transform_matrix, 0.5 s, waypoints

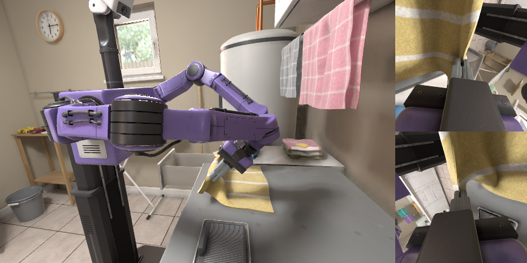R 435 -118 941, -68 1 -73, 73 -2 -68, 2. L 439 76 941, -68 1 -73, -73 2 68, 5. Base. Camera 508 -629 1222, -22 94 -25, 98 21 -6
right matrix: 0.021 0.732 -0.681 0.435 1.000 -0.016 0.014 -0.118 -0.001 -0.681 -0.732 0.941; gripper: 0.002
left matrix: -0.018 -0.730 -0.683 0.439 -1.000 0.018 0.008 0.076 0.006 0.683 -0.730 0.941; gripper: 0.005
base: 0.000 0.000 0.000

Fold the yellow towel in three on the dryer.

right matrix: 0.017 0.707 -0.707 0.397 1.000 -0.012 0.012 -0.119 0.000 -0.707 -0.707 0.927; gripper: 0.000
left matrix: -0.024 -0.704 -0.710 0.402 -1.000 0.016 0.018 0.078 -0.002 0.710 -0.704 0.927; gripper: 0.007
base: 0.000 0.000 -0.001
